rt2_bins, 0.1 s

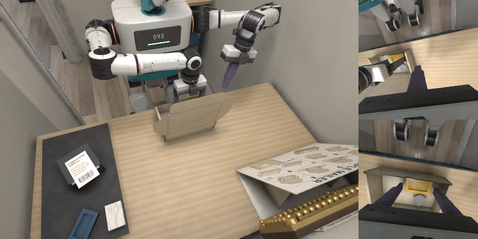R 399 71 46, 14 0 -99, -2 100 0, 104. L 397 229 163, 16 -21 -96, 5 98 -20, 0. Base. Camera 867 -168 751, -50 21 -84, 31 95 6

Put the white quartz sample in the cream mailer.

0 129 119 146 128 128 128 47 128 128 128 128 128 128 255 128 128 128
